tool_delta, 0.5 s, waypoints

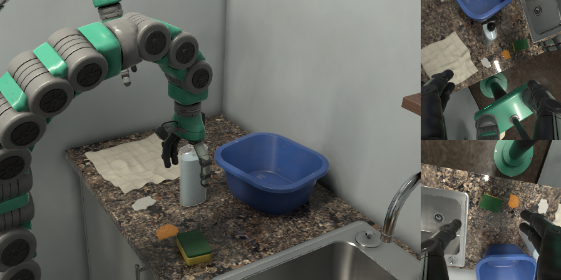R -36 653 1085, 0 100 0, -69 0 73, 98, tips 0 -59 147, 12 56 147, -12 56 147. L -199 516 1333, 24 96 -11, 9 -13 -99, 122, tips 0 70 146, 12 -69 147, -12 -69 147. Camera 1817, 1 47 88, 100 -3 0

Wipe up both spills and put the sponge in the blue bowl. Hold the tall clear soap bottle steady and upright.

R492500541500500462496t500502499i500500499m500500499 L547501520482523529503t500502499i500498499m500498499
